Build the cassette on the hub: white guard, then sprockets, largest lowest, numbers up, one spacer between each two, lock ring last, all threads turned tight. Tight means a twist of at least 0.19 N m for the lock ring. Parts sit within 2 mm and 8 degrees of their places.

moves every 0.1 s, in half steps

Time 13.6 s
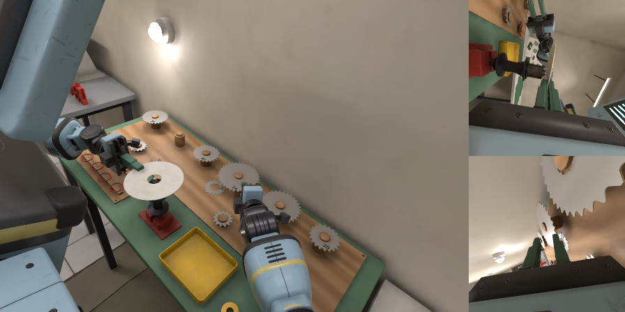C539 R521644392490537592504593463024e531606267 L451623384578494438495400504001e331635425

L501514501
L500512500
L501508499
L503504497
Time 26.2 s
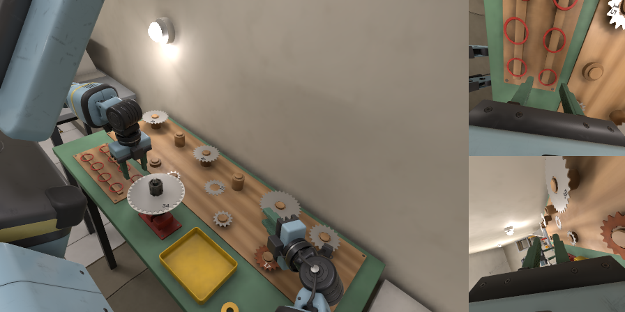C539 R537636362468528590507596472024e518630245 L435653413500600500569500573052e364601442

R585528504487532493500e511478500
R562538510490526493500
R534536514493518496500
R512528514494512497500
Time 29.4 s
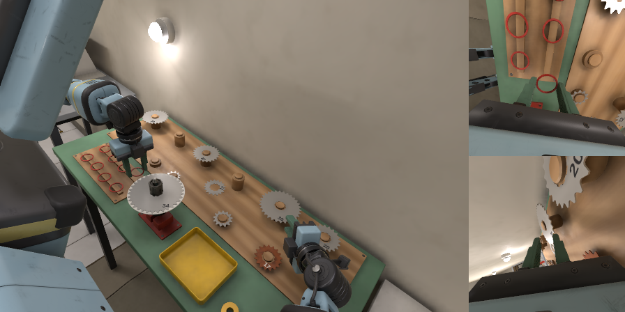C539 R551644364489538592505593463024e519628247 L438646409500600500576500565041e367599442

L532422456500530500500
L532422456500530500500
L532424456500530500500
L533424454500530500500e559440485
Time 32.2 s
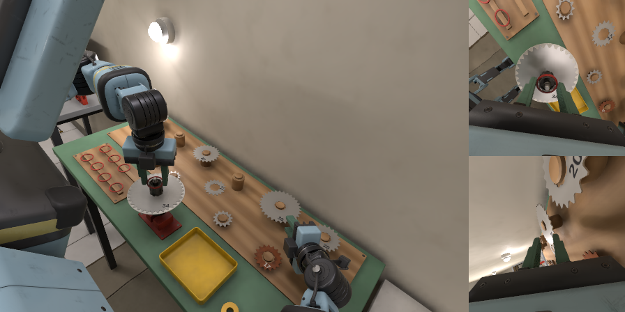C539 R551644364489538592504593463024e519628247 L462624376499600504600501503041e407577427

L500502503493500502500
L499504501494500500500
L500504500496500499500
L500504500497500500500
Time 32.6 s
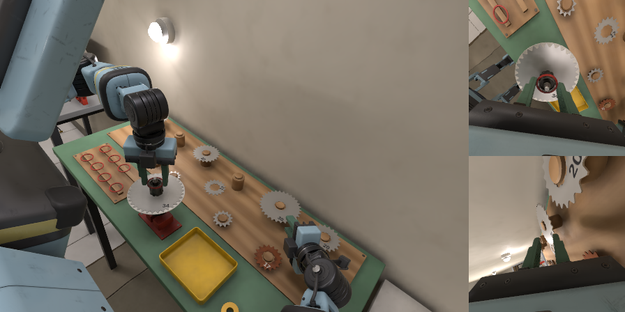C539 R551644364489538592504593463024e519628247 L462625376499600499600501502041e406579428

hold
hold
hold
R499508507 L500504500
R500516514 L500510500
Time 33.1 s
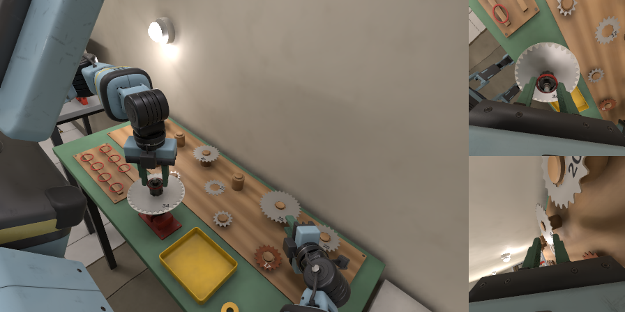C539 R551645365489538592504593463024e519628247 L462625376499600499600501503041e406580428

R500522523 L500516500
R501522528 L500520500
R496518530 L499522501
R496512527 L499522501
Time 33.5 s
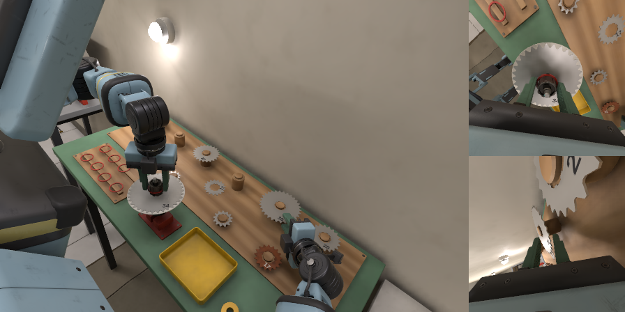C539 R551650371489538592505593463024e519631253 L462630376499600499600501502041e406582428

R498508523 L500518500
R497506517 L500512500
R499504507 L500506500
hold
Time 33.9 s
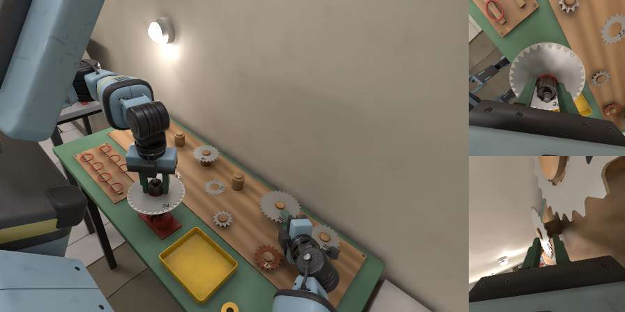C539 R551651374489538592504593463024e519633256 L462632376499600499600501503041e406583429

R500500500
R500500500500500500476
hold
hold
hold
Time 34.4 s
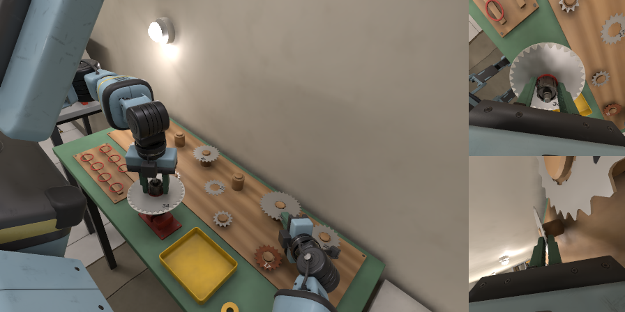C539 R551649374490536593505593464006e519633256 L462632376499600499600501503041e406583429

L500502500500500500511
hold
hold
hold
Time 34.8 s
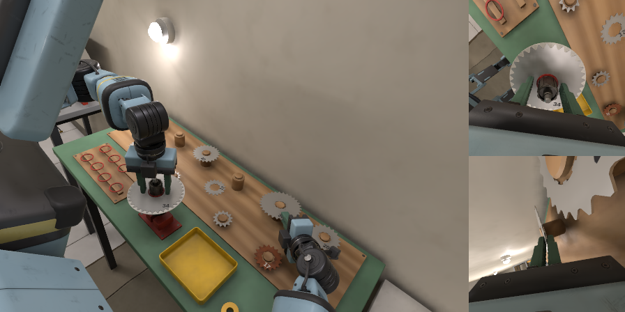C539 R551649374490535593504594466005e519633256 L461632376499600499600501503052e406584429

R500512500
R500508500
R500500500 L501498501
R500488500 L501488501
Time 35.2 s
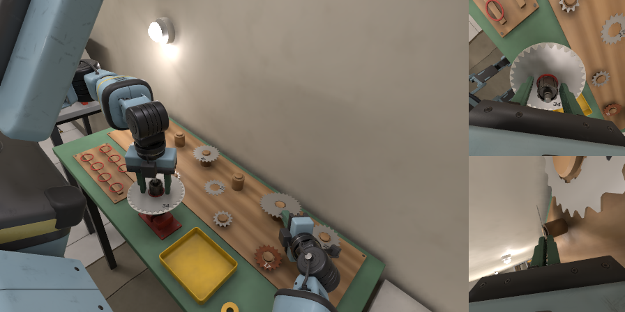C539 R551648374490534593504594466004e519633256 L461632376499600499600501503052e406584429

R499474501 L501474501
R499458499 L500452500e496464499
R493436499497498500500 L494436503e494458497
R467434496501490501500 L479436516500506500500
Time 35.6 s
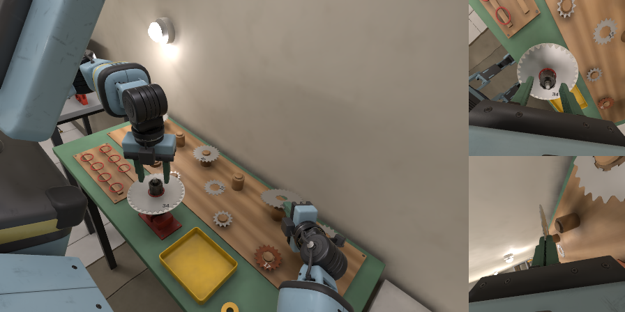C539 R549637374488536592505593464001e522628256 L461620377500600499600501502052e405577428

R441446495507482504500 L462448530500512500500
R414454495511476505500 L443464548500516500500
R394462492514470508500 L429474556500518500500
R385464489516466510500 L422478561501520501500
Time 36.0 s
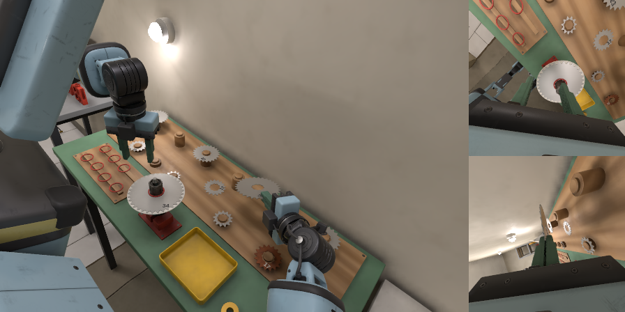C539 R529627373468528591506596473001e521628253 L448613387500600499599500489052e392575435

R385464489516466510500 L422480561501522501508e407490530
R387466488517466508500e489522503 L423480562500522500500e401490524
R385466487517466508500 L423478562500522500500e396488519
R387466488516468510500 L423478562501522501500e395480508
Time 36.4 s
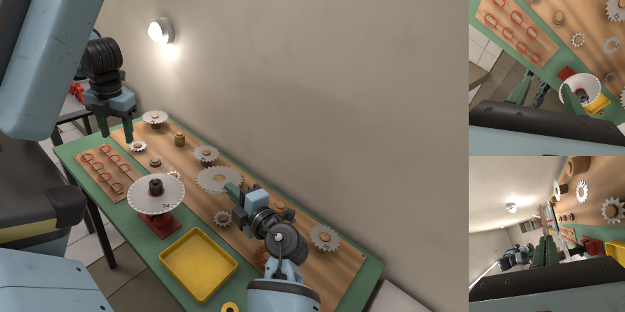C539 R504620371445515582506599485001e519632253 L431608401500600500596500473060e370573441

R388476489513468510500 L422480564501522501500
R397486489513472507500 L423480562500520500500
R402498492513476507500 L425480561500520500500
R407508493510478507500 L426482559501522501500
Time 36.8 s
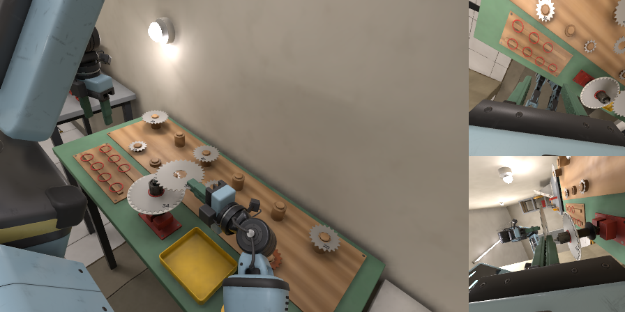C539 R482618369429505571502600495001e515639258 L414604415501600499590499457060e348574441

R415508493509482506500 L430488555501520501500
R438508495507486504500 L447508543501518501500
R462504496506492503500 L467528529501516501500
R483502497501496501500 L485534513501510501500
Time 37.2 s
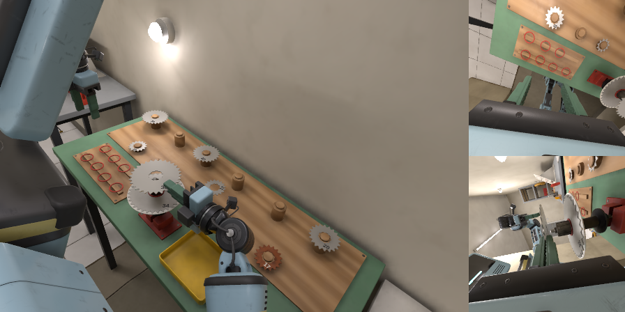C539 R470619368423500564500600500001e511645261 L404607423500600500584500446060e334579439

L496528504500504500500
L500516500500502500500
R501500501501500501500
hold
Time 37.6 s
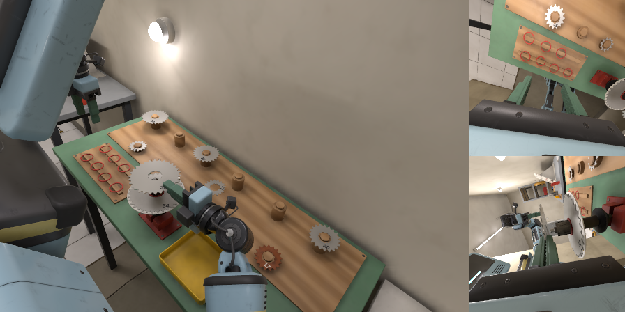C539 R470619368423500564500600500001e511645261 L404609423500600500583500445060e333581439

R500500500
hold
R499510499504502504500
R500520497507502507500
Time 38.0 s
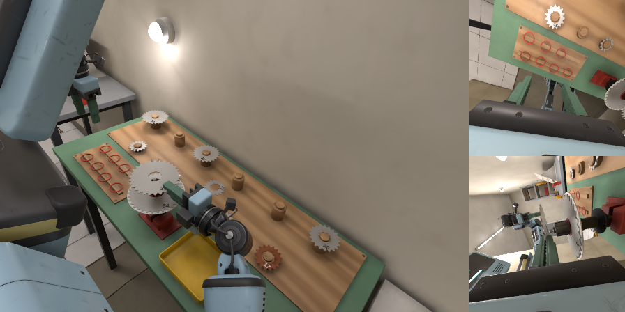C539 R470621368424497565498600502001e510646261 L404609423500600500583500445060e333581439

R501524499507502507500
R501522499507502507500
R500518500
R499512501e497502497
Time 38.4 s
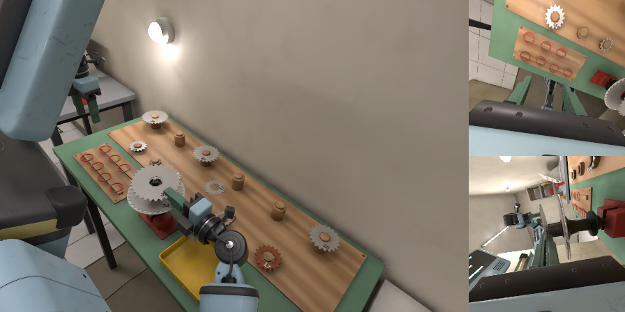C539 R470625368424492565495600506001e505651259 L404609423500600500583500445060e333581439

R499508501
R499504501
R496502501
R496500501497500497500
